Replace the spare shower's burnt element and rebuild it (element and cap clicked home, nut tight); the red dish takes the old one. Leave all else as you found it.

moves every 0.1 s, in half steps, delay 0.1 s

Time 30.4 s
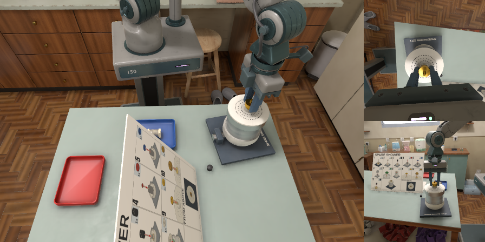C553 R549621357500600500539500408027e501522420

R500500500499378502500
R500500500499376502500
R500500500501376503500
R500500500501376503500
R500500500501376503500
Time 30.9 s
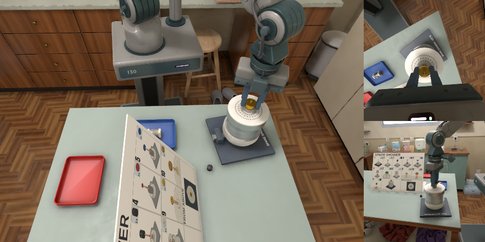C553 R548621357500600500598500480027e497522417

R500502500501376503500e474504477
R500502500501376503500
R500502500501376503500
R500502500499376502500
R500502500499376502500
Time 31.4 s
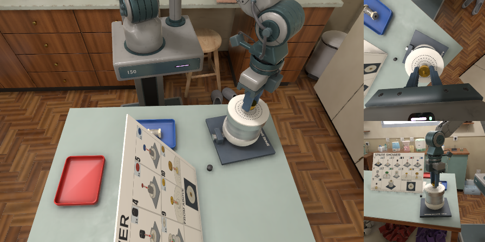C553 R548621357500600500563499578027e491522412

R500502500499378502500
R500502500499378502500
R502502501499376502500
R502502501499376502500
R502502501499376502500
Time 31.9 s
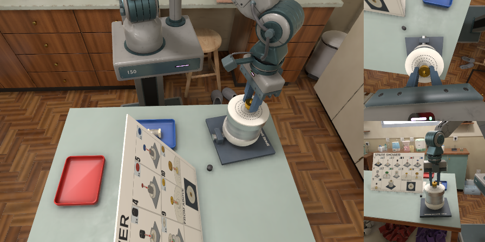C553 R548621357500600500450500587027e484525405

R502502501499376502500
R501500503499376502500
R501500503501378503500
R501500503501390503500
R501500503501410503500
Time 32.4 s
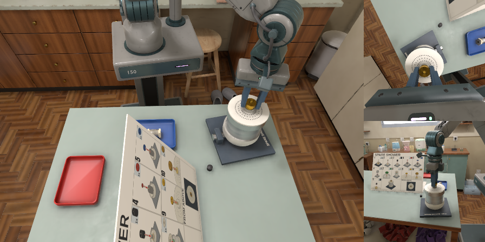C553 R548620357500600500400500498027e478528399

R501500503501448503500
R501500503501480503500
hold
hold
R501500503500500500513
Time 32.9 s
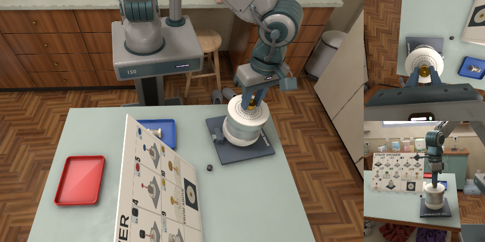C553 R548620357500600500406500466027e477529397

hold
hold
R498500499
R497500498499508502500
R498500499500534500500
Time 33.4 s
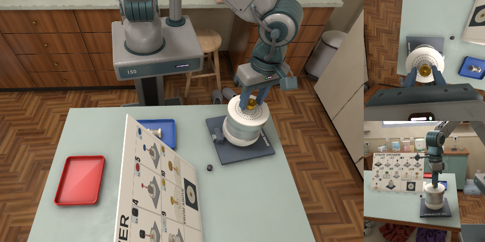C553 R549620357500600500406500465040e477529398

R500500500500566500500
R500500500500596500500
R500498500500616500500
R500498500498624499500
R500498500498626499500
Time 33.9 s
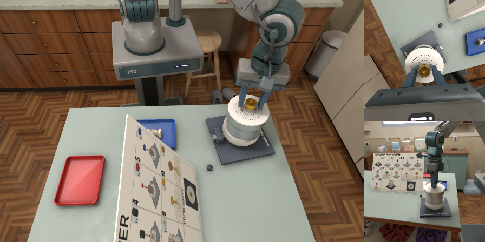C553 R548620357500600500404500527040e481526402

R500498500499626497500
R500498500499628497500
R497498501500626500500
R499500502500626500500
R500500500499626497500
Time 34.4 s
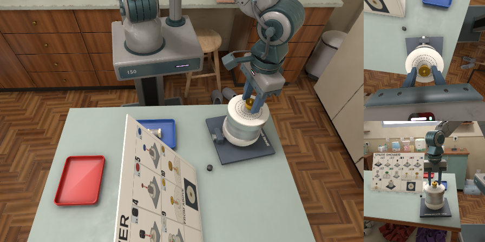C553 R548620357500600500482500598040e487523408

R500498500499626497500
R500498500500626500500
R502500501500626500500
R502500501501626498500
R500498500499626497500
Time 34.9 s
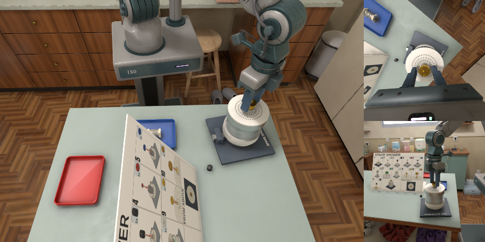C553 R549620357500600500587500550040e494522414

R498498499498626499500
R500498500500626500500
R500498500501626498500
R500500500501626498500
R500500500498626499500
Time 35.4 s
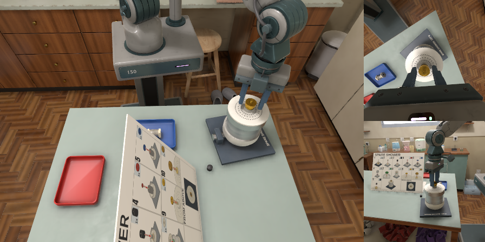C553 R549620357500600500583500444040e499522419

R500498500498626499500
R499498502499626497500
R497500501501622498500
R500500500500604500500
R501500498500580500500
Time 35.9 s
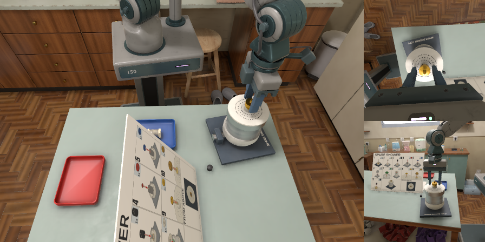C553 R548620357500600500499500400040e503522423

R500500500500550500500
R498500499500528500460
R498500499
hold
hold
